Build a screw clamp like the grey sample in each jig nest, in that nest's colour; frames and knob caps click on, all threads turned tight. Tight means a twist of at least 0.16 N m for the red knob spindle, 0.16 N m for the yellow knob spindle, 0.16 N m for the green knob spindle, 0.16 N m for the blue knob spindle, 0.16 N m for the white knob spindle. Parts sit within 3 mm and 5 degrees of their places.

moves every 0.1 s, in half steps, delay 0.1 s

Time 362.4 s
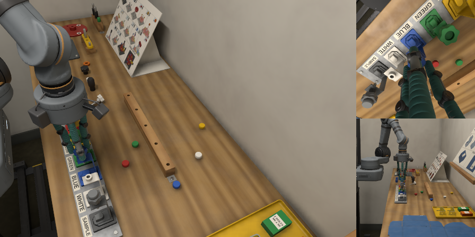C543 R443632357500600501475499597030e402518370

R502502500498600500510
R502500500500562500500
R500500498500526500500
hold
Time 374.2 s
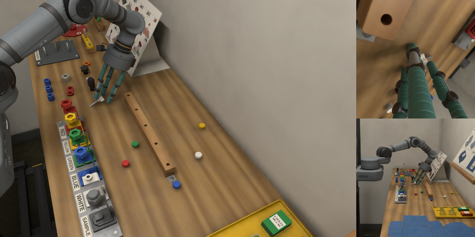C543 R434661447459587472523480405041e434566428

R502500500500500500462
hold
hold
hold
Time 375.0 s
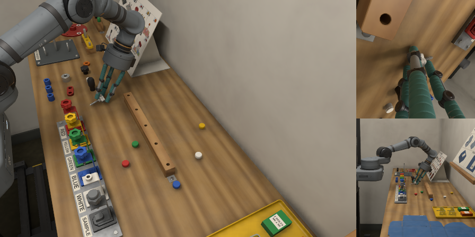C543 R435660447459587472522479405031e434566428

R502434477483522484500
R505420459472536474500
R508418438464544465500
R512424423459550460500
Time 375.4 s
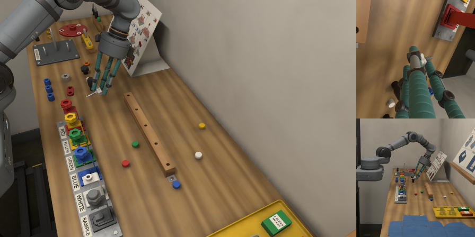C543 R436645441465588467499465407031e430555425

R514434413461552458500
R515442406462554455500
R517450402466554451500
R516456400468552450500
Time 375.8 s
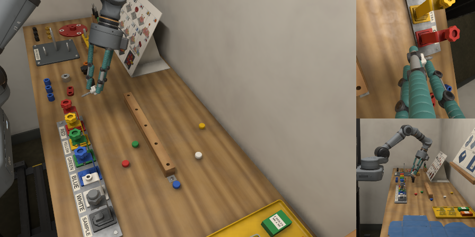C543 R439631422478587455451451428031e422541417

R516460396472548450500
R517464394473548448500
R519468392477546447500
R519472392479546447500e458476456
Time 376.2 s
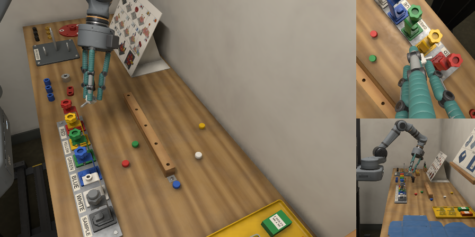C543 R442623400492583445414466462031e413532407

R519474390483544446500
R516478388485540446500
R518482388487536447500
R520486385490536449500
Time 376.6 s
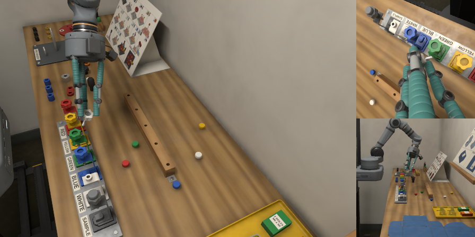C543 R446618376505577437400501494031e405526396

R520492385492532453500
R518498386493528459500
R516508400496516472500
R513518419498508486500
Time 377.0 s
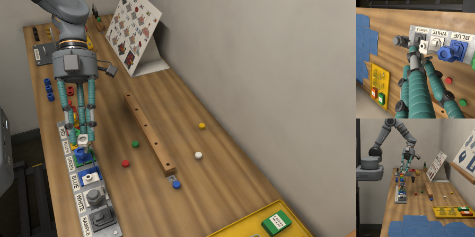C543 R450617349514571431407534516031e401523385

R507526452
R503528483
R500518498498498502500
R500506502
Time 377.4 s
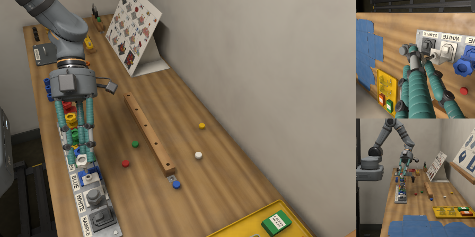C543 R451622343515570430408536517031e404524383

hold
hold
R502502500500500498507
R502504500499500496500
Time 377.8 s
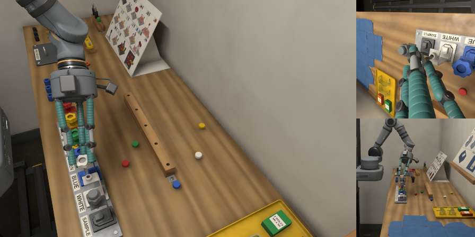C543 R451622343515570430408535516031e404524384

R500508498499500494500
R500510498499500494500
R500512500499500496500
R500512500
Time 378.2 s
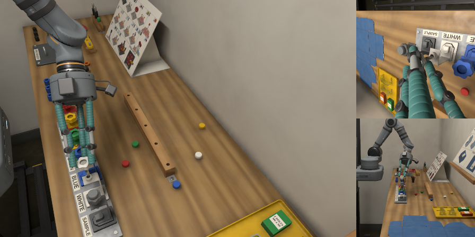C543 R451624343517569430409539516032e405525384

R502510500
R502500500
hold
hold
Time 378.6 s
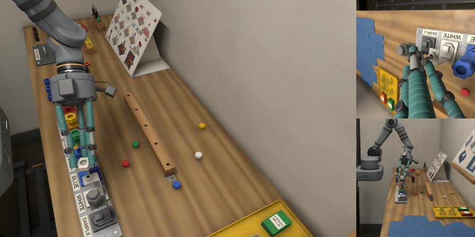C543 R451625343518569430409539516032e405526384

R498500500
hold
hold
hold
R500498498499500496500
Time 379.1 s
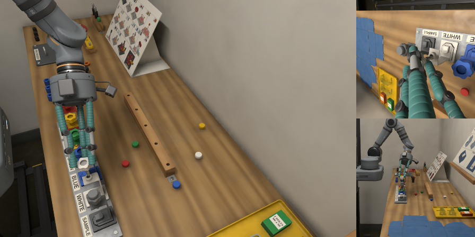C543 R451625343517569430409539516032e405526384

R498500498
R498506500
R500510500
R500500500
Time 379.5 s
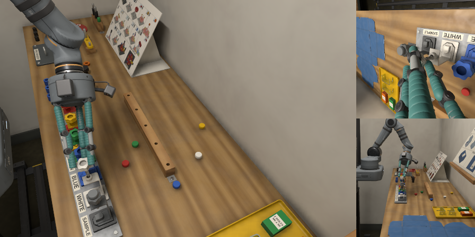C543 R450625343519568429410541516032e404526384

hold
hold
R500500500
hold
hold
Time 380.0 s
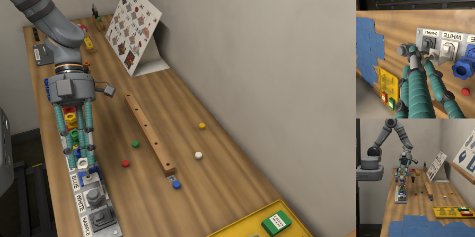C543 R451625343519569430410541516032e404526384

hold
R500500498
R499498496
R500502498
R500508500
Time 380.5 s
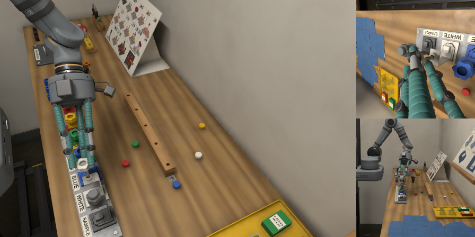C543 R451625342519569430410541516032e404525384

R502510500
R502508500
R500506500
R500500500
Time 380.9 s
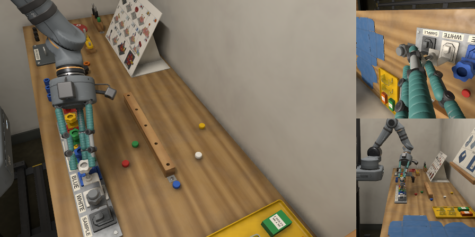C543 R451626342519568429410541516032e406526384

R500500500
hold
hold
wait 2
R500500500500500500511
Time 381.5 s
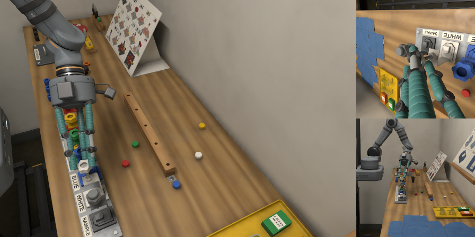C543 R451626342519568430410541516032e405526384

hold
R498500500
hold
hold
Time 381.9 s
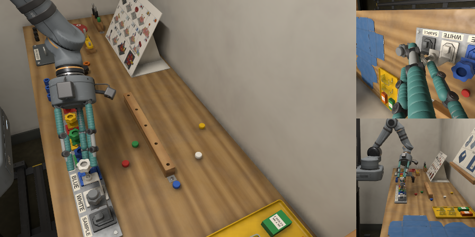C543 R451626342519568429410541516043e405526384

R498490511501496506500
R495478521502490512507
R495476519505470532500
R497484509509446553500
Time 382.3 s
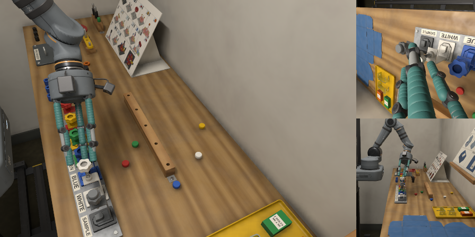C543 R450623345518570431407534511044e403525384

R500492500512434563500
R502494498512430561500
R502496498513428555500
R501496496512426551500
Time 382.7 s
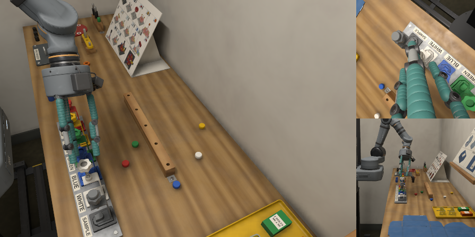C543 R450621346515583446407493464050e397519378

R501496494514426546500
R501496496515426542500
R501496496515424540500
R501496496516424536500
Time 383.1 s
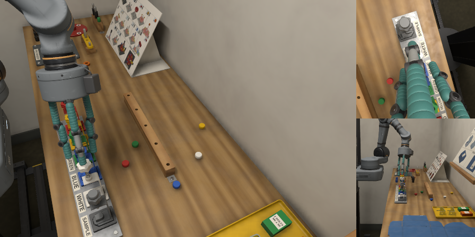C543 R450620345510592463445474420050e395517374

R501498496517424532500
R501498496517422528500
R501498494518420523500
R503498493520418521500
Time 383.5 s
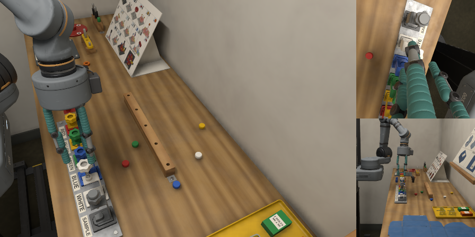C543 R450619344506598480503480402050e397516373

R503498491521418517500
R503498491522420513500
R503502491518438509500
R503508493509468505500
